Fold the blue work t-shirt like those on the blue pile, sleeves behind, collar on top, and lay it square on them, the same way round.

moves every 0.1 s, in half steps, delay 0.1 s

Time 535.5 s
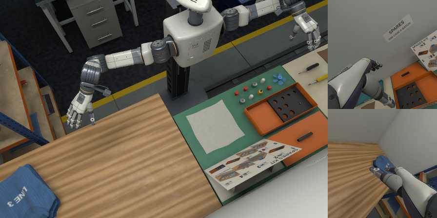C564 R402746367497600497440496420054t576558605i523622616m504632618r484635608l463617592e400755445 L655727449518594471451534580096t515512623i521395624m504393626r488393622l473399604e663743540

Rt460462503r502485507
Rt483483497r501491503l503496503
Rt490493498l501499501
hold
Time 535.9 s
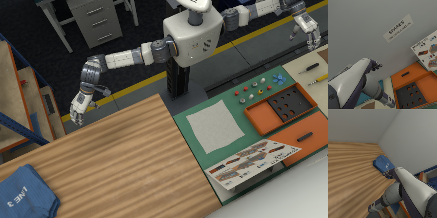C564 R402746367497600497440496420096t522491624i521606624m504607626r487610621l471605601e400755445 L655727449518594471451534580096t515512623i521395624m504393626r488393622l473399604e663743540

hold
hold
hold
hold
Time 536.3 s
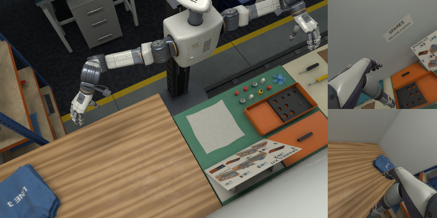C564 R402746367497600497440496420096t516488623i521606624m504607626r488607621l472605602e400755445 L655727449518594471451534580096t515512623i521395624m504393626r488393622l473399604e663743540

hold
hold
hold
hold
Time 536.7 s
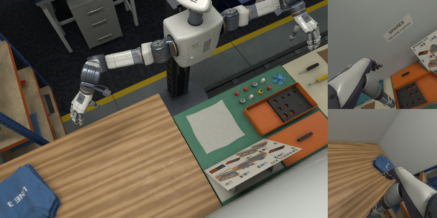C564 R402746367497600497440496420096t515488623i521606624m504607626r488607621l472605602e400755445 L655727449518594471451534580096t515512623i521395624m504393626r488393622l473399604e663743540

hold
hold
hold
hold
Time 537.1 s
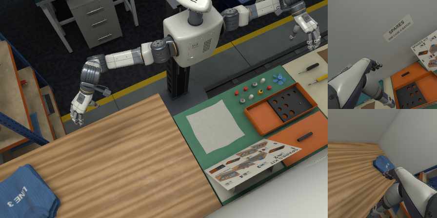C564 R402746367497600497440496420096t515488623i521606624m504607626r488607621l472605602e400755445 L655727449518594471451534580096t515512623i521395624m504393626r488393622l473399604e663743540

done
